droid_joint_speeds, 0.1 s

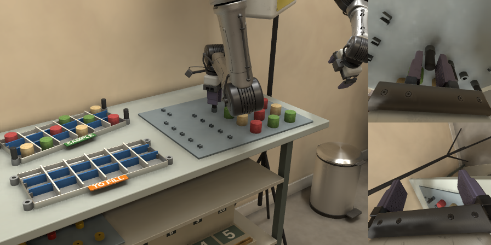R joints -62 34 -77 108 -75 -114 57, -250 -231 159, 37 -62 -69, -49 50 -71, 94. L joints -15 3 -56 113 -11 -102 52, 154 -37 56, 0 0 -100, -2 -100 0, 26. Torso joints 561. Base. Camera -386 1356 644, 39 -82 -42, -90 -43 0

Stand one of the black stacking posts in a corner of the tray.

[0.00, 0.00, 0.00, 0.00, 0.00, 0.00, 0.00, 0.00, -0.01, 0.01, 0.01, -0.06, 0.00, 0.07, 0.01, 0.72, 0.000, 0.000, 0.000, 0.00]
